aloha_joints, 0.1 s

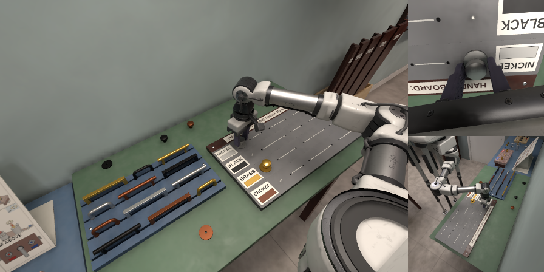R joints 77 88 -90 109 -91 90 -159, 677 -179 49, 0 1 -100, -20 98 1, 37. Torso joints 620. Base. Camera 281 173 613, 63 -31 -71, -52 -85 -8
[1.347, 1.541, -1.572, 1.910, -1.593, 1.577, -2.777, 0.33, 0.620, 0.000, 0.000, 0.000]

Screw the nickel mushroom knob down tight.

[1.350, 1.516, -1.570, 1.913, -1.619, 1.584, -2.305, 0.21, 0.626, 0.000, 0.000, 0.000]
